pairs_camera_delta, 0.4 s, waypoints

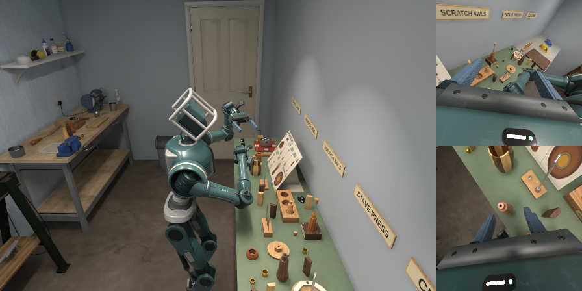R 174 143 1705, 21 54 82, 91 21 -37, 61. L 167 -96 1518, 50 66 -56, -82 16 -55, 110. Base. Camera 1076, -2 -89 -45

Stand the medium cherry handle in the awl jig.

R: position x=-12 y=+12 z=+39 rotation rx=+3.0 ry=-1.3 rz=-4.5 | L: position x=+0 y=+0 z=+0
